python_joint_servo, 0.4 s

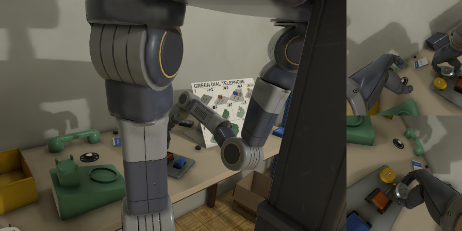R joints -43 18 50 88 13 -74 -48, 498 -107 33, 0 -1 -100, 78 63 0, 46, tips 15 17 124, 24 78 125, 6 77 125, -10 42 56, -22 42 51. L joints -65 5 40 118 -13 -65 16, 471 40 182, 33 -14 -93, -93 13 -35, 63, tips 15 -8 125, 24 -86 126, 6 -85 126, -10 -40 66, -21 -39 60. Torso joints 641. Base. Camera -216 374 489, 74 -57 -34, -60 -80 5
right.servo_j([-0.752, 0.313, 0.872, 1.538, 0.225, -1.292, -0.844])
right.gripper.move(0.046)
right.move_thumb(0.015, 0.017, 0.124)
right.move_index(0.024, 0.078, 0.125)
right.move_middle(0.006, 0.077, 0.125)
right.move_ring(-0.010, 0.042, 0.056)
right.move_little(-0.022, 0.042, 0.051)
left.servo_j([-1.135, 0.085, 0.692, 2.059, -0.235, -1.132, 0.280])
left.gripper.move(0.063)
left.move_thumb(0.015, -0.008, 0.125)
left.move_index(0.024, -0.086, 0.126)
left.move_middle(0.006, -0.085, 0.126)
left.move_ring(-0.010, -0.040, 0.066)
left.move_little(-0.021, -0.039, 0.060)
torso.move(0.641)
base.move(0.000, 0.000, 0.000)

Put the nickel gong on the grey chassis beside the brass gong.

right.servo_j([-0.753, 0.312, 0.872, 1.539, 0.226, -1.292, -0.843])
right.gripper.move(0.056)
right.move_thumb(0.014, 0.010, 0.125)
right.move_index(0.024, 0.083, 0.125)
right.move_middle(0.006, 0.083, 0.126)
right.move_little(-0.021, 0.041, 0.052)
left.move_little(-0.022, -0.039, 0.059)
